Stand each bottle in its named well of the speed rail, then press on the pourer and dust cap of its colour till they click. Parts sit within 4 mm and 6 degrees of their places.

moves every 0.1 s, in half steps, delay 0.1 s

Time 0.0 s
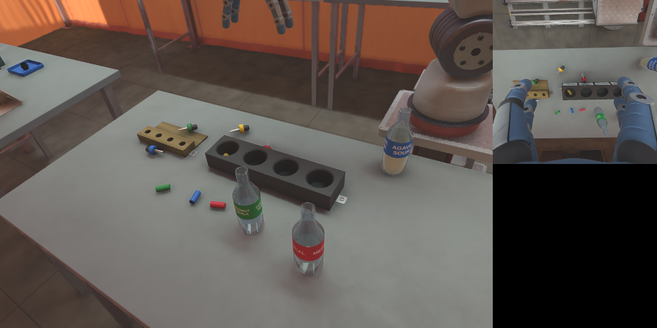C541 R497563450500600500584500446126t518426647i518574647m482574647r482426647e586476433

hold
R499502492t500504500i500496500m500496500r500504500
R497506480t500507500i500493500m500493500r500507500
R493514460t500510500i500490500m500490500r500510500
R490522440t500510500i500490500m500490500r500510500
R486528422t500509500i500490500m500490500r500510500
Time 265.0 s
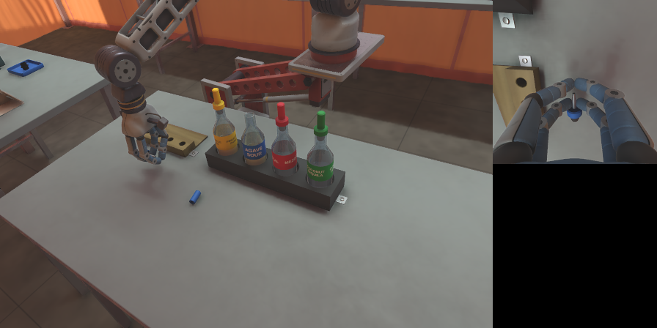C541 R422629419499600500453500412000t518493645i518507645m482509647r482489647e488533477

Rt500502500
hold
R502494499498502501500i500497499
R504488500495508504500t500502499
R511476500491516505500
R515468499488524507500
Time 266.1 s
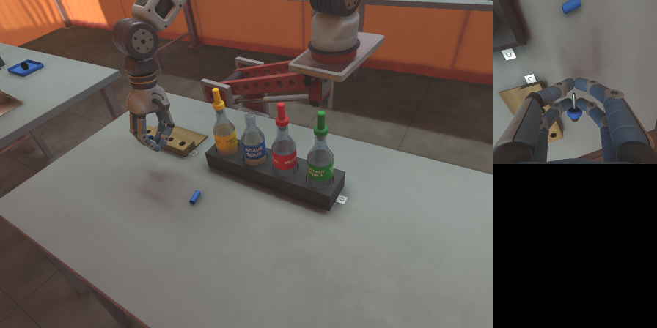C541 R427615418487597482427478435000t518493646i518507645m482509647r482489647e498512486

R522456500479530506500
R522458500479530506500
R523458498479530506500
R525458497476530505500
R523458498476530505500
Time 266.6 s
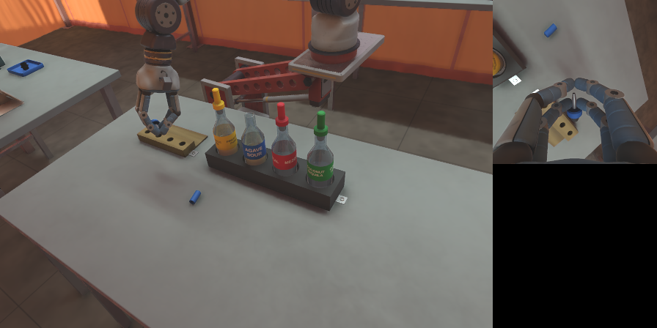C541 R432605417476592469415464461000t518493646i518507645m482509647r482489647e506502491

R525458499476528505500
R525458499475524507500
R525460499474520510500
R525462497475516514500
R523468498478510517500
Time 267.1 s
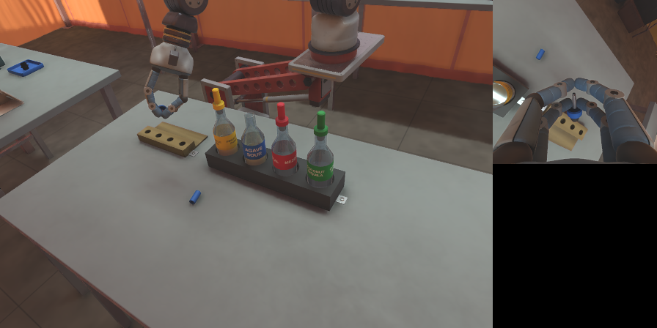C541 R439594417461581456412453490000t518493646i518507645m482509647r482489647e517492499

R524472495481504518500
R521476499483502517500
R522472500482504520500
R528466500479506523500
R535462497473508519500
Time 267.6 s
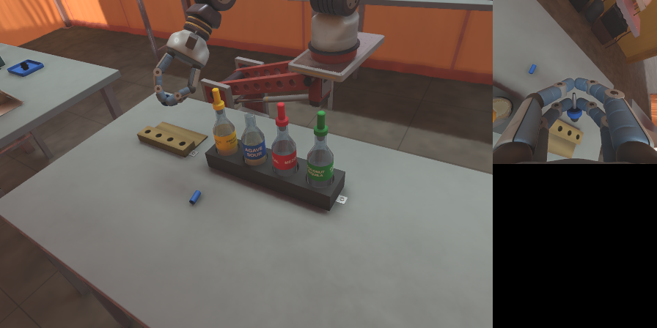C541 R444585416446564445422438505000t518493646i518507645m482509647r482489647e526486504

R537464497470510511500
R537466497467512504500
R539466496466514500500
R541468495464514496500
R545472494464512494500
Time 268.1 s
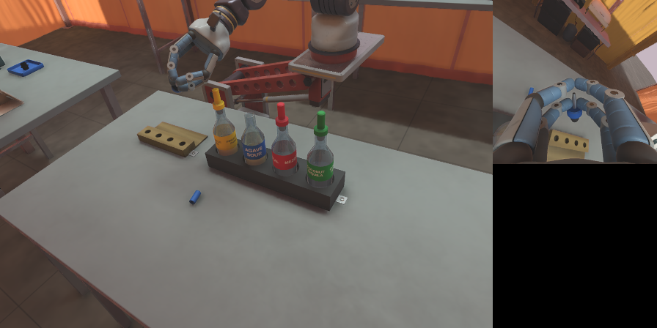C541 R455574415436541435428440534000t518493646i518507645m482509647r482489647e535482508

R547478495466510494500
R551480494465510492500
R553486493463508492500
R555496492464506490500
R559506493463504488500
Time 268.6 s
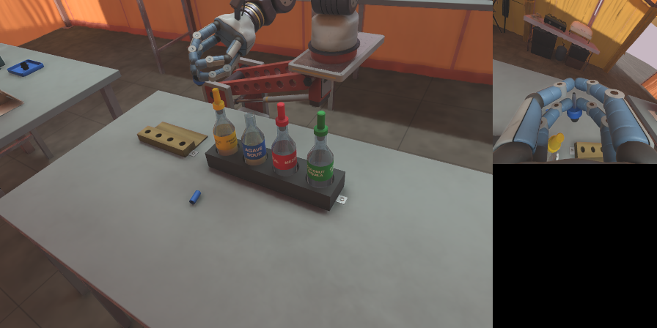C541 R469569413433524430427461557000t518493646i518507645m482509647r482489647e540481507

R561514492465504487500
R559524493465504487500
R557532493465504485500
R551540494469502486500
R541544495474502488500
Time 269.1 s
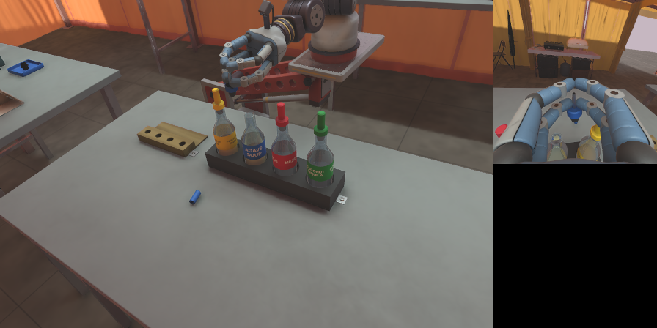C541 R483575411432511427426488567000t518493646i518507645m482509647r482489647e542484499

R526538497482502492500
R518530497488500496500
R508516499
hold
hold
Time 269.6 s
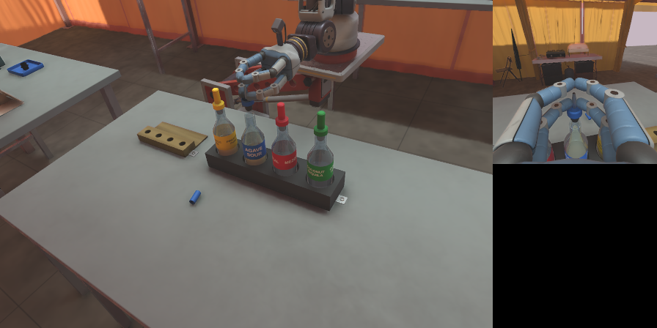C541 R489582411432505427427501568000t518493646i518507645m482509647r482489647e541490487

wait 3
R500506500499500503500
R501512502497500503500
R501518502495500504500
R501520502
R502522499
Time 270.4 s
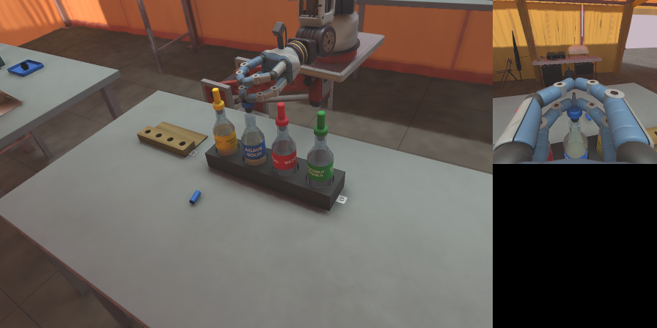C541 R489584411432503427427500568000t518493646i518507645m482509647r482489647e540492483

R502520499
R499516498
R498512501
R500506500
hold
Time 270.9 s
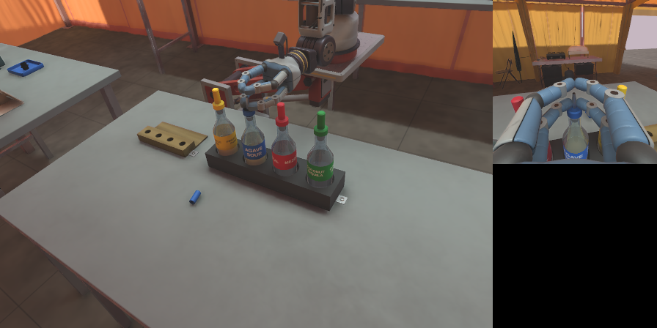C541 R489589411432502427427500568000t518493646i518507645m482509647r482489647e538496478

hold
hold
R500506500
R500514500
R500518500
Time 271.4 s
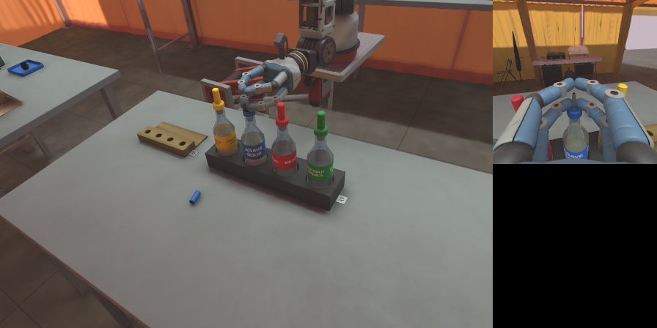C541 R489590411432502427427501568000t518493646i518507645m482509647r482489647e538497477

R500524500500500500500
R500526500
R501530502
R501530502
R500530500
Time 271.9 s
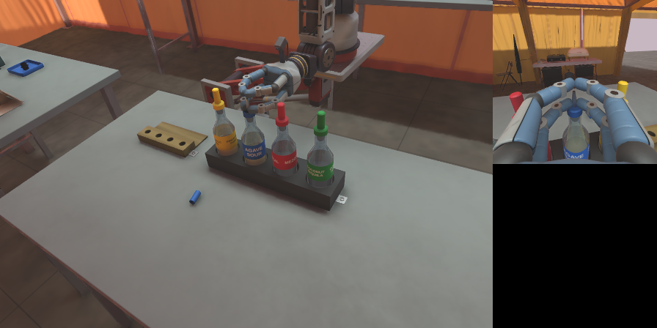C541 R489590411432499427427501568000t518493646i518507645m482509647r482489646e537499475

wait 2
R500522500
R500514500
R501506502
R501496502
R500490500
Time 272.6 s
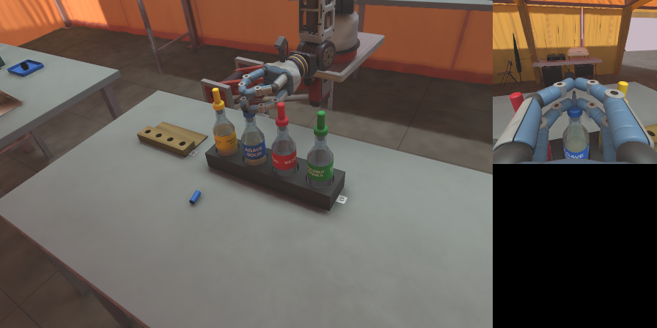C541 R489590411432501427427501568000t518493646i518507645m482509647r482489647e538498477

R500484500
hold
hold
R500498500
hold
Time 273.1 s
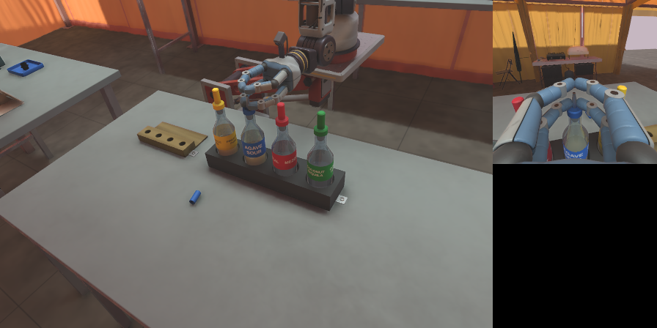C541 R489588411432502427427501568000t518493646i518507645m482509647r482489646e539496479

hold
hold
hold
R500502500
R500504500
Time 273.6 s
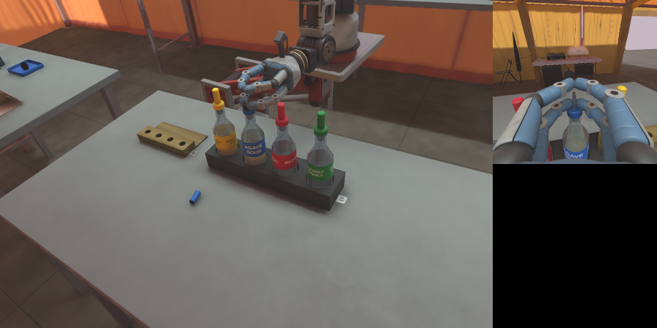C541 R489588411432502427427501568000t518493646i518507645m482509647r482489646e539496479

R500506500
R500506500r500505498
Rt500498500i500501500m500498498r500502499
Rt500492501i500508501m500505500r500496500
Rt500488501i500512501m500510500r500493500
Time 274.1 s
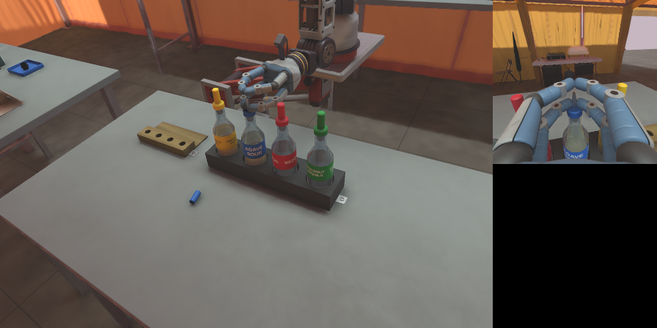C541 R489589411432501427427500568000t518493646i518507645m482509647r482488647e538497477

Ri500511501m500510500r500492500
Rt500494500
Rr500497500
Rm500501500
hold
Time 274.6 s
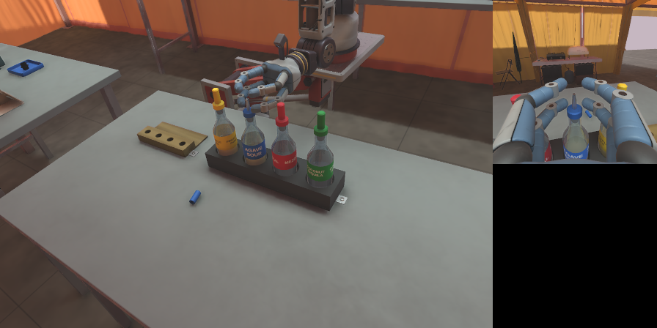C541 R489589411432501427427501568022t518481647i518519647m482519646r482480647e538497477

hold
R500488500
R499470498
R499448492501498497500
R497438482504496494500t500498500i500502500m500502500r500499500
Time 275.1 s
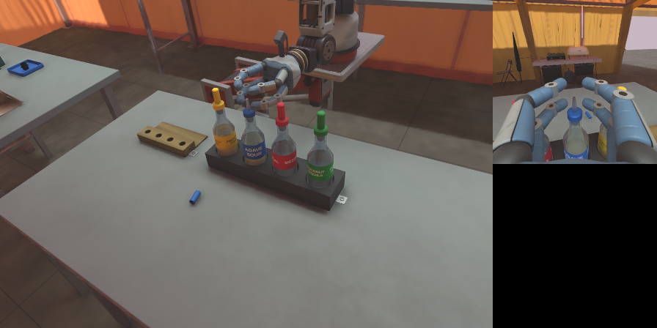C541 R489585411432502426426501568023t518481646i518519647m482519646r482480647e540492483

R493440469509492490500
R486456456516488485500
R475480452521488482500
R469506452527488481500
R465526458530488482500
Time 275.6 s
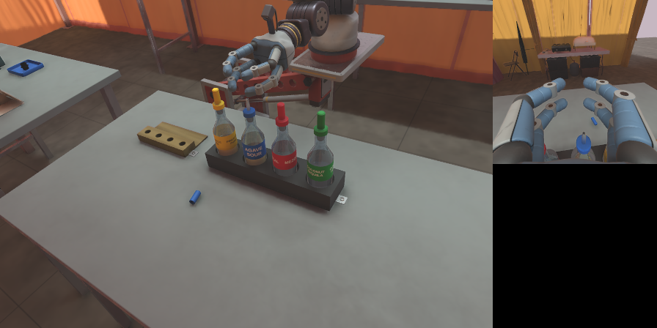C541 R486575402439516423422501562026t518479646i518521647m482521646r482479647e542485496

R462536467532488482500
R460542474532490484500
R463544480532492484500
R466546483532492482500
R465548485532494482500
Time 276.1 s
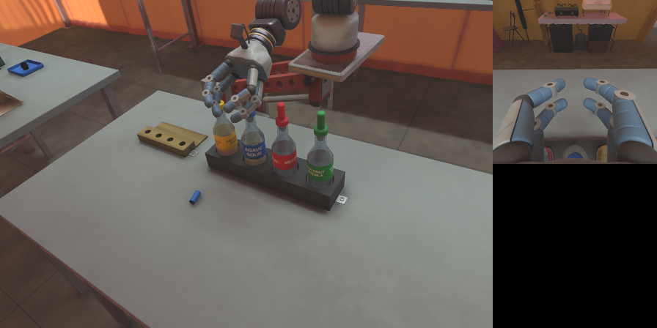C541 R476586393452549428416497554026t518479646i518521647m482521646r482479647e535487495

R465548487529496481500
R466548489528498477500
R467548491528500477500
R467548493528500477500
R470548494528496477500
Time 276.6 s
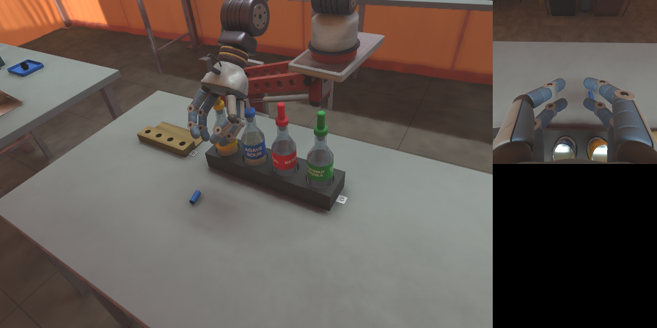C541 R468598390464573441414499551026t518479646i518521647m482521646r482479647e528493489

R471548496528494479500
R471550496532492482500
R471550498532490484500
R471552502530490484500
R472552504531490486500
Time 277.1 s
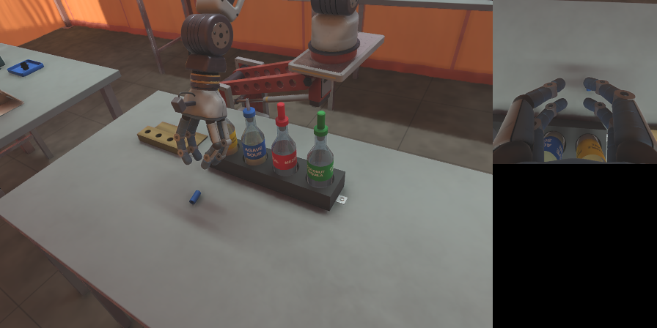C541 R460612389482591463411501546026t518479646i518521647m482521646r482479647e517505478

R475552507532488488500
R476550509532488488500
R479546512530490489500
R483542513526492490500
R490530512521494492500
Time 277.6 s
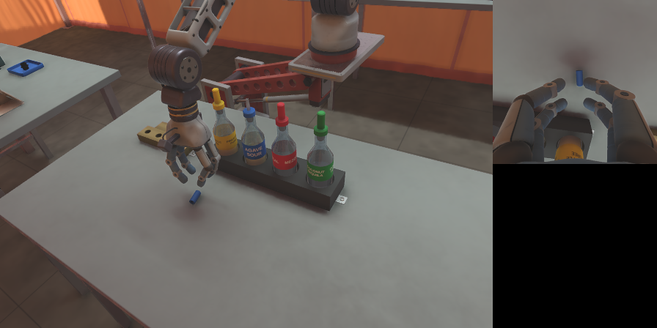C541 R454625392495599489407500537026t518479646i518521647m482521646r482479647e506523468

R493520509513498495500
R495508504506500498500
R498502501
hold
hold
